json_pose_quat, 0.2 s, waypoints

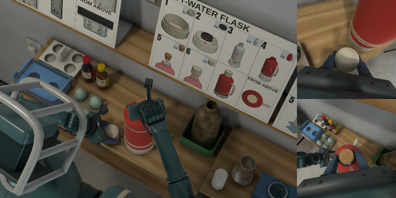R 502 -35 253, 43 43 -80, 72 -70 1, 50. L 463 64 21, 46 -41 -79, -66 -75 0, 58. Base. Camera -223 -440 1665, 46 24 -85, 50 -87 3
{"right": {"position": [0.502, -0.035, 0.253], "rotation": [0.121, -0.872, -0.371, -0.296], "gripper": 0.050}, "left": {"position": [0.463, 0.064, 0.021], "rotation": [0.115, 0.885, -0.332, 0.304], "gripper": 0.058}, "base": [0.000, 0.000, 0.000]}

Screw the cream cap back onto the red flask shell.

{"right": {"position": [0.502, -0.035, 0.261], "rotation": [0.120, -0.873, -0.371, -0.292], "gripper": 0.038}, "left": {"position": [0.463, 0.064, 0.043], "rotation": [0.110, 0.884, -0.334, 0.308], "gripper": 0.046}}
